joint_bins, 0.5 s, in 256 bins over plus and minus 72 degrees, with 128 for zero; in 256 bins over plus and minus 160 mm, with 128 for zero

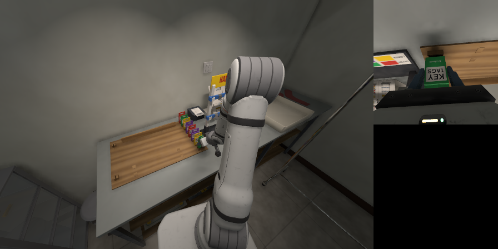R joints 23 22 139 117 22 -149, 501 -107 86, 56 12 -82, -21 98 0, 57. Torso joints 526. Base. Head -14 41. Camera 5 130 715, 73 -18 -66, -24 -97 0

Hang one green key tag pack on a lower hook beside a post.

152 124 117 76 136 161 124 128 128 128 128 128 128
